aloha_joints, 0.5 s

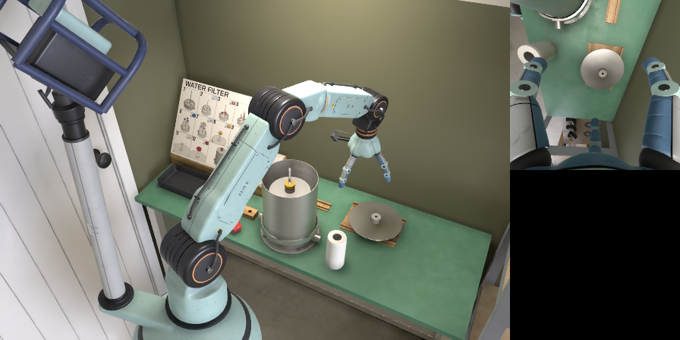R joints 32 35 74 5 64 0, 500 -307 250, 1 0 -100, 84 -55 1, 142, tips 0 -82 146, 71 41 147, -71 41 147. Torso joints 279. Base. Camera -605 -400 1203, 70 28 -65, 33 -94 -5
[0.551, 0.619, 1.289, 0.081, 1.114, -0.003, 1.00, 0.000, -0.082, 0.146, 0.071, 0.041, 0.147, -0.071, 0.041, 0.147, 0.279, 0.000, 0.000, 0.000]

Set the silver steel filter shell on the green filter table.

[0.413, 0.320, 1.622, 0.064, 1.079, 0.139, 1.00, 0.000, -0.082, 0.146, 0.071, 0.041, 0.147, -0.071, 0.041, 0.147, 0.279, 0.000, 0.000, 0.000]
